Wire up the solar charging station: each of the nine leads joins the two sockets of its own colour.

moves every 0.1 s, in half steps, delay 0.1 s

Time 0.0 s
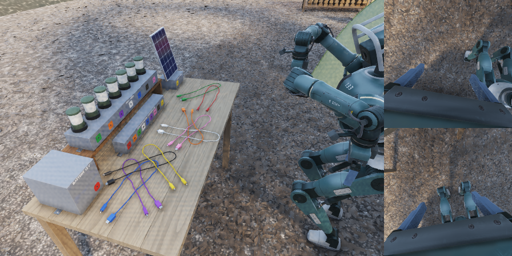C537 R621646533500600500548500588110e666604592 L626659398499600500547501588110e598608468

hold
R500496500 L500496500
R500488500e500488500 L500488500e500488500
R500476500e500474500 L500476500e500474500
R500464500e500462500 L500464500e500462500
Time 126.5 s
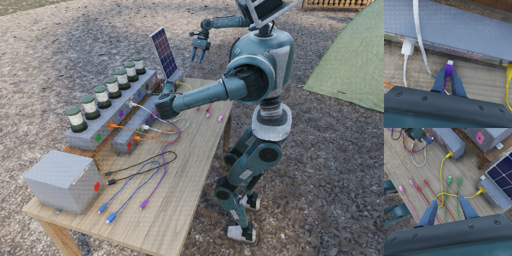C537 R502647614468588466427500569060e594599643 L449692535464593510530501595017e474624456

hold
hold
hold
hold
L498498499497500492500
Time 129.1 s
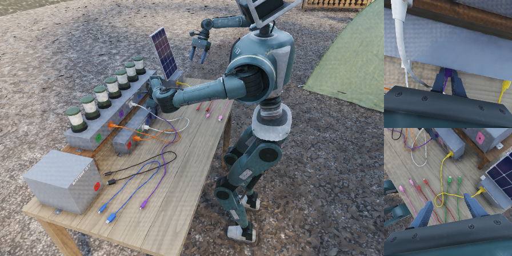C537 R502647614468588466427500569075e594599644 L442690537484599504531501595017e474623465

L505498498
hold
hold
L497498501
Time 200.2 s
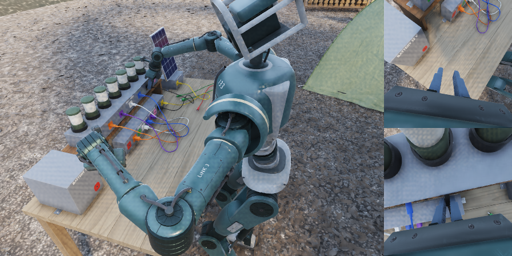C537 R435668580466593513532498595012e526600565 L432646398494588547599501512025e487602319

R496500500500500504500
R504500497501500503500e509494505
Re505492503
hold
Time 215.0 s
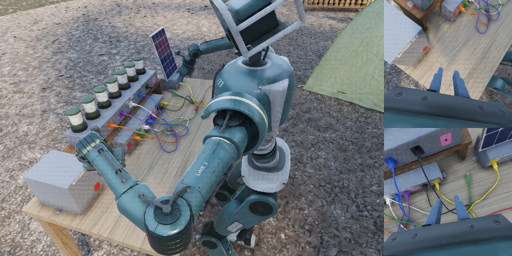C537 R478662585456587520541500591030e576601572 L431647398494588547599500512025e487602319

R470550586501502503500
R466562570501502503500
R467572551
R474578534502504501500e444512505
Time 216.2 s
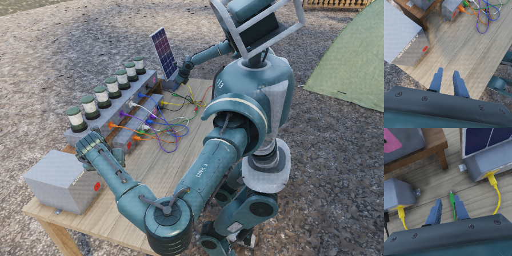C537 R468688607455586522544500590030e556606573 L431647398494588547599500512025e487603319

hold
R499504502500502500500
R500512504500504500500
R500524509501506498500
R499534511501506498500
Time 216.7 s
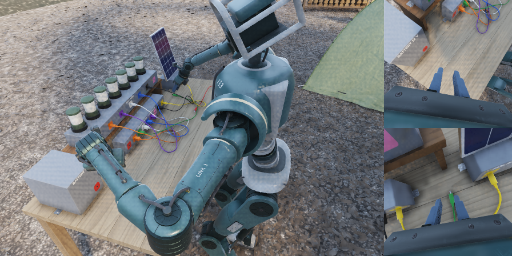C537 R468690608456587523546500589030e555607573 L431647398494588547599500512025e487603319

R500540509501506498500
R502540505
R499534502
R500526500
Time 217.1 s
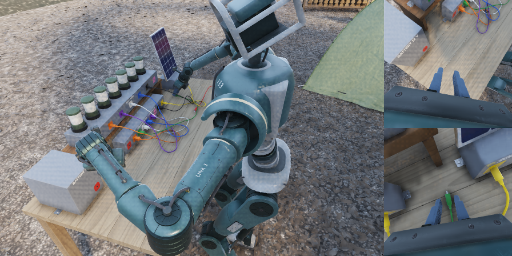C537 R469698609457587525548499588030e551610572 L431647398494588547599500512025e487603319

R500516500
R502508501
R502508501498500499470
hold
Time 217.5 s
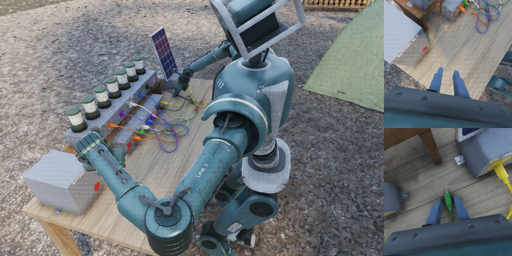C537 R468699609457587525548499588028e550611572 L432647398494588547599501512025e487603319

hold
hold
R496508491498500499500
hold
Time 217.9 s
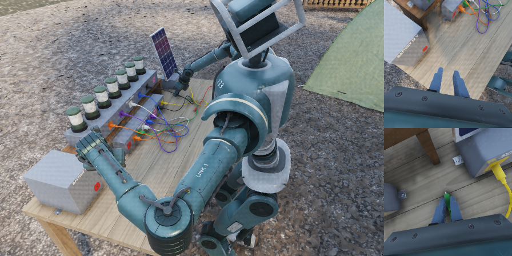C537 R469699610457587526549499587012e550611572 L432647398494588547599501512025e487603319

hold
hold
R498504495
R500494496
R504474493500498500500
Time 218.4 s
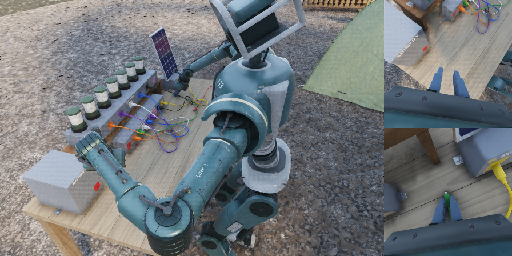C537 R469699609457587525549499587012e551611572 L431647398494588547599500512025e487603319

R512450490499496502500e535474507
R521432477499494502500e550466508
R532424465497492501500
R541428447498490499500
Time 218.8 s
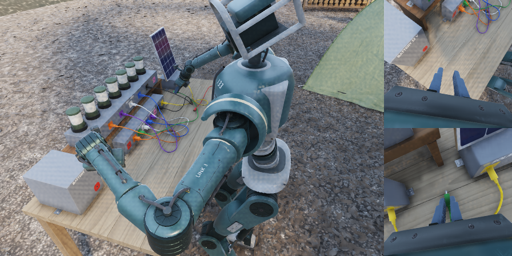C537 R472689606456587523546500589012e561605573 L431647398494588547599500512025e487603319

R548438433500488500500
R555450418500486500500
R559460411500486500500
R560466405500486500500
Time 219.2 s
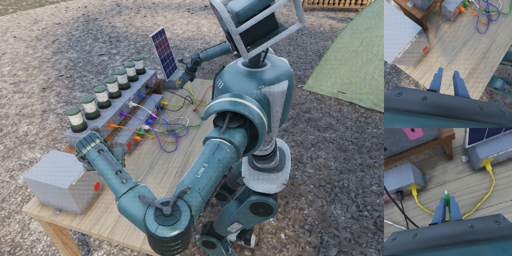C537 R482677591454587519538500592012e579603571 L431647398494588547599500512025e487603319

R553468401498488499500
R535474397498490499500
R515480391500490500500
R498488386500492500500
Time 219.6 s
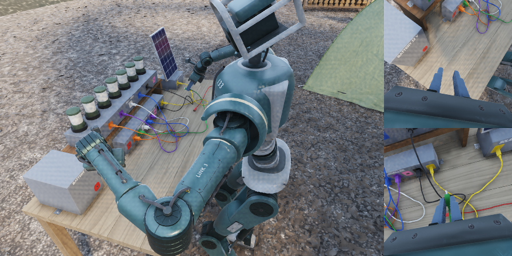C537 R491670571452586516531500595012e589603568 L432647398494588547599500512025e487603319

R487492385498494499500
R482494383498494499500
R479492383500494500500
R481492384500494500500e407498520
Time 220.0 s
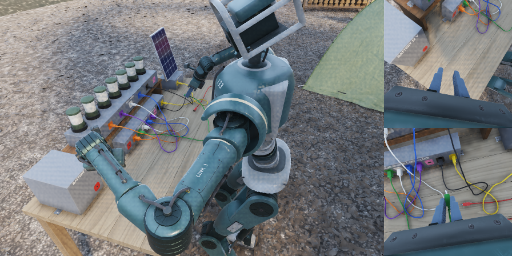C537 R488668547452586513527500596012e578603571 L431647398494588547599500512025e487603319

R481494389498494499500e395494516
R484494404e397494508
R487496424500496500500
R492496451
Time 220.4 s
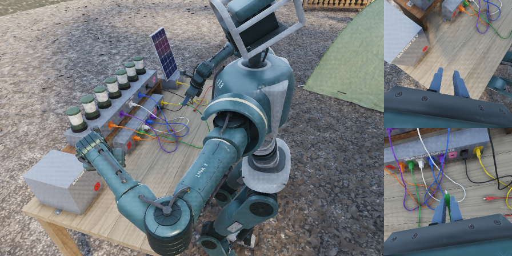C537 R484667525451587512524500597012e558602573 L431647398494588547599500512025e487603319

R496498473
R499498488
R500500496
hold
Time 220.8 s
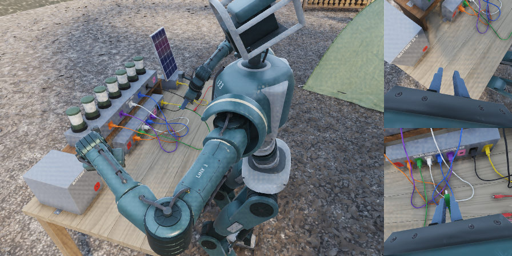C537 R483666520451586511523500597012e553602573 L431647398494588547599500512025e487603319

hold
hold
B500503500
B500509500
B500518501
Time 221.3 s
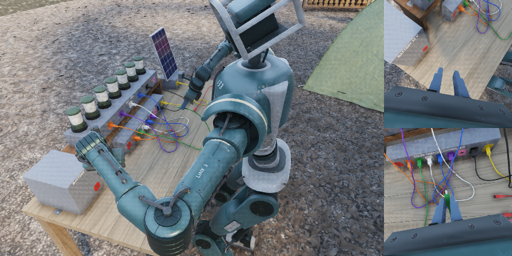C537 R483666519451586511523501597012e553602572 L431646397494588547599501512025e487603318

B500523501
R499498497501500498500 B500524501
B499519501
R499500502 B499510501
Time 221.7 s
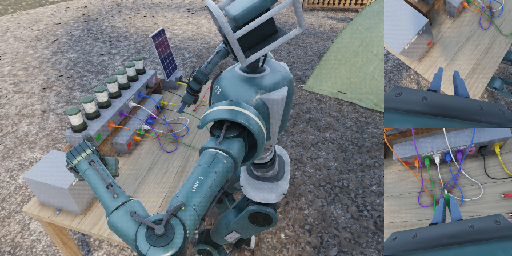C537 R480666509451587511522500597012e549602563 L428647387494588547599500513025e484603309

hold
B500500500
B500501500
B500503500
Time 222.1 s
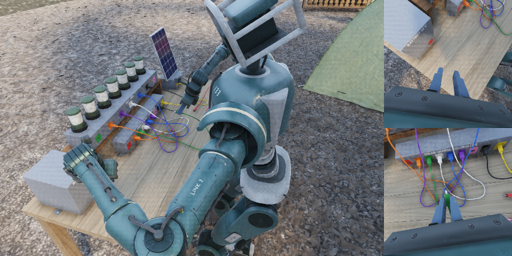C537 R479666509451587511522500598012e549602562 L428647387494588547599500513025e484603308

B500504500
B500505500
B500506500
B500507501
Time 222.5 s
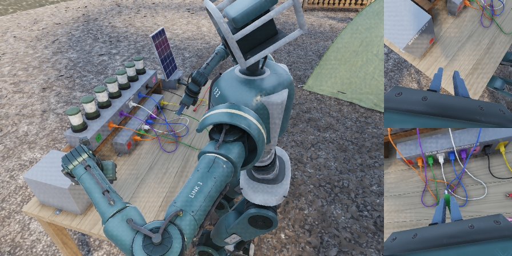C537 R479666507451587511522500598012e548602560 L428647385494588547599500513025e484603306

B500508501
B500508501
B500509500
B500510500
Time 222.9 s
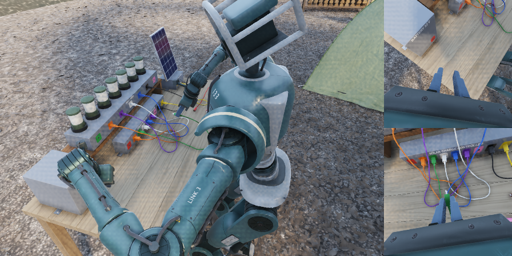C537 R478666503451587511522500598012e547602557 L427647381494588547599500513025e483603303

B500510500
B500510501
B500510501
B500511501
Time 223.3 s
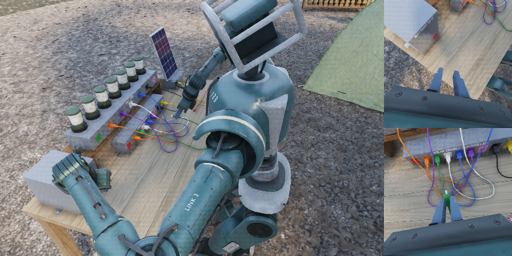C537 R476666499451587511522500598012e545602553 L425647377493588547599500513025e482603299

B500511500
B500512500
B500512500
B500511501
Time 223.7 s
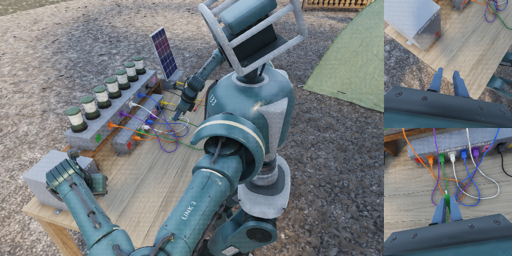C537 R475666495451587511522500598012e544602548 L424647372493588547599500513025e480603294

B500511501
B500511501
B500510500
B499510500
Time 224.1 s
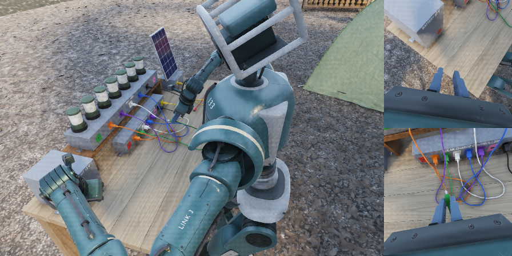C537 R473666490451587511521500598012e542602544 L423647368493588547599500513025e479603290

B499509500
B500509501
B500508501
B500508501
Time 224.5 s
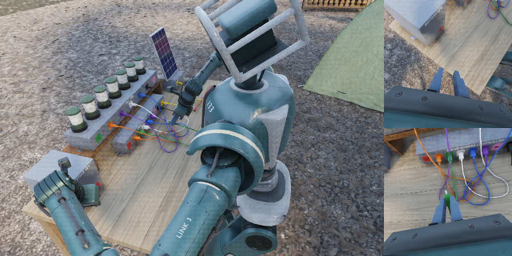C537 R472666486451587511521500598012e541602540 L422647364493588547599500513025e479603286

B500507500
B500506500
B500505500
B500505500
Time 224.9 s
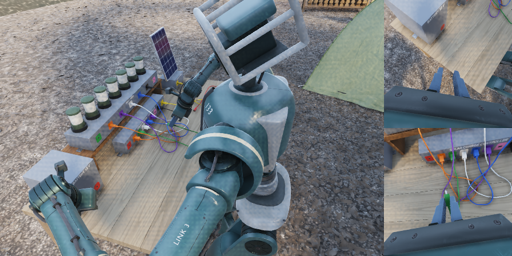C537 R471666484451587511521500598012e540602538 L421647361493588547599500514025e478603283

hold
B500502500
B500501500
hold
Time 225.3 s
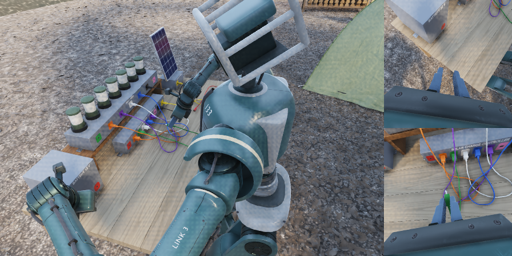C537 R471666483451587511521500598012e540602537 L421647360493588547599500514025e478603282

hold
hold
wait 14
R491498495
R481496488
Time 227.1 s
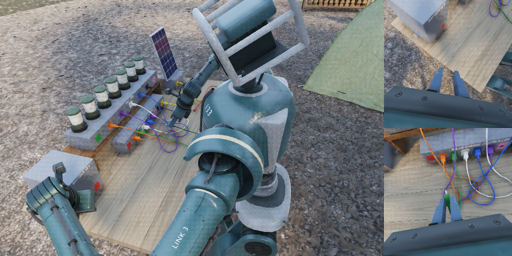C537 R471666483451587511521500598012e539602537 L421647360493588547599500513025e478603282

R461492475500502496500
R440490464498504495500
R421486453498504495500
R410484447499504493500
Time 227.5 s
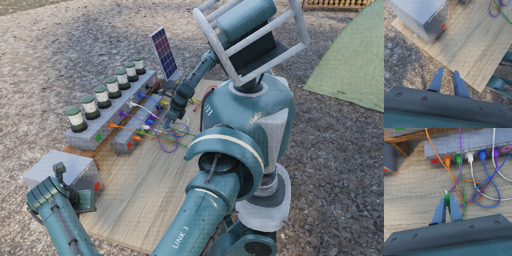C537 R461665477454588511523500597012e522601533 L421647360493588547599500514025e478603282

R406484447499504493500e391478446
R402486450497504492500e405482444
R399492460496504494500e417494442
R397500469498504495500e428504443
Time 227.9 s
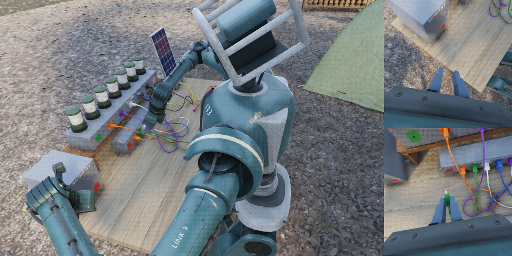C537 R441662466459591511526500597012e501598521 L421647360493588546599501514025e478603282

R396508480500506496500e435504442
R395514486498506495500
R401516492499506497500
R412520495499504497500
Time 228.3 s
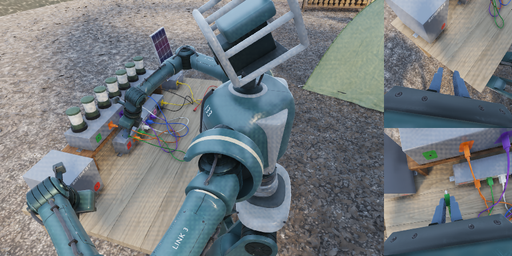C537 R419663462464593512530499595012e488600508 L421647360493588547599501514025e477604282

R430518500
R449514503
R467508508
R480504508
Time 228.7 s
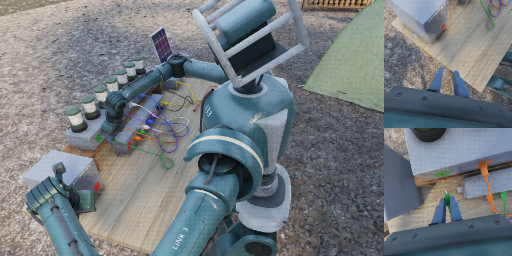C537 R406667462465593512531499595012e483603501 L421647360493588547599501513025e477604282

R488502505
R492500503
R495500502
hold
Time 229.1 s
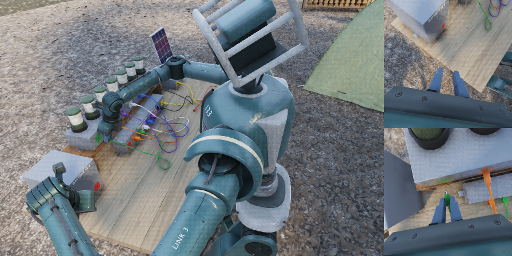C537 R404667463465593512531499595012e483604500 L421647360493588547599500513025e477604282

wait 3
R499500502
hold
R501500503
hold
hold
